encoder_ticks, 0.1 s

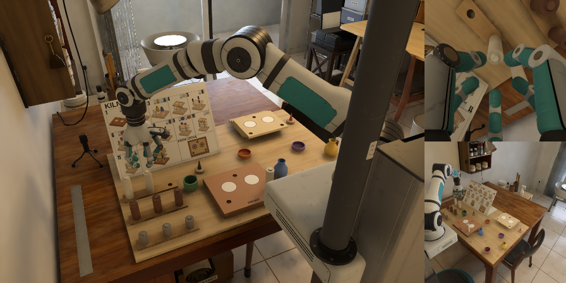R joints -41 53 67 0 60 -43, 566 448 164, 0 -1 -100, 9 100 -1, 46, tips 0 -31 146, 30 -10 146, 18 25 146, -19 25 147, -29 -10 146. Torso joints 740. Base. Camera -374 554 860, 77 -29 -57, -38 -93 -4
1576,2652,2814,2047,2729,1557,46,0,-31,146,30,-10,146,18,25,146,-19,25,147,-29,-10,146,740,0,0,2048

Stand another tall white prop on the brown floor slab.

1578,2664,2820,2051,2708,1553,46,0,-31,146,30,-10,146,18,25,146,-19,25,147,-29,-10,146,740,0,0,2048
